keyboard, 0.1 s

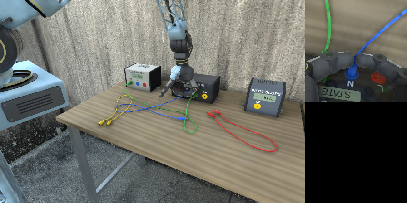R 141 453 920, 7 100 3, -90 5 42, 1, tips 0 -15 159, 30 118 163, 0 9 160, -30 117 163. Camera 489, -2 46 89, 100 5 0

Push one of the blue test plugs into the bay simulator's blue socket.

> x1 index 0 1 -1
